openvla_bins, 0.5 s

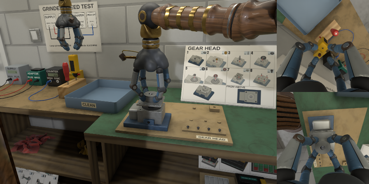R 49 13 753, 3 93 38, 90 -19 40, 46, tips 0 -33 178, 33 0 178, 0 32 178, -32 0 178. L -388 -262 1148, 4 94 33, -27 33 -91, 52, tips 0 36 179, 36 0 179, 0 -35 178, -35 0 179. Base. Camera 1251, -4 -94 -33

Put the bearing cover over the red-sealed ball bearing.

128 129 129 108 129 130 40 128 128 128 128 128 128 128 128 128 128 128 128 128 128 129 128 128 128 68 128 128 128 128 128 128 128 128 128 128 128 128 128 128 128
